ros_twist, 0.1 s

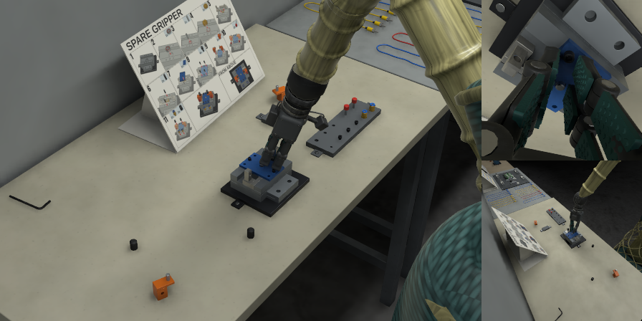R 717 -321 85, 26 14 -96, -48 88 0, 16. Base. Camera -110 747 1164, 51 -59 -63, -75 -66 0

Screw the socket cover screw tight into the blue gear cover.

twist: {linear: {x: -0.012, y: 0.021, z: 0.009}, angular: {x: 0.00, y: 0.00, z: 1.53}}
gripper: {position: 0.017}
cmd_vel: {linear: {x: 0.000, y: 0.000}, angular: {z: 0.00}}
